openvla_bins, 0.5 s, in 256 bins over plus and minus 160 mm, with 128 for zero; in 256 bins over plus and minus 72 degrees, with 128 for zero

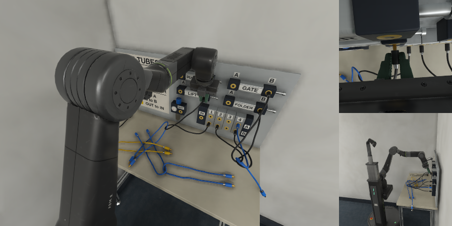R 161 -65 681, 18 51 84, 90 27 -35, 13. Base. Head -63 37. Camera 1417, 0 -80 -60

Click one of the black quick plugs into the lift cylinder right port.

134 121 138 128 128 128 1 128 128 128 128 128
